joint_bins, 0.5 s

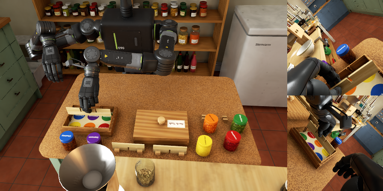R joints 56 66 -11 132 79 -90 27, 420 -272 997, 13 6 -99, 92 38 14, 60, tips 14 9 124, 21 84 125, 4 84 125, -13 85 122, -28 87 109. L joints 99 1 -79 83 43 -93 76, 576 -98 945, 15 1 -99, -99 1 -15, 0, tips 16 -43 122, 24 -56 125, 7 -56 124, -10 -43 56, -22 -42 51. Torso joints 190. Base. Camera 1209 225 1590, -75 -10 -66, -11 99 -3

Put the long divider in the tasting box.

128 128 128 128 128 128 128 160 128 128 128 128 128 128 128 128 128 128 128 128 128 128 128 127 128 127 128 126 128 130 0 128 128 128 128 128 128 128 127 129 128 128 128 128 128 128 128 128 128 128
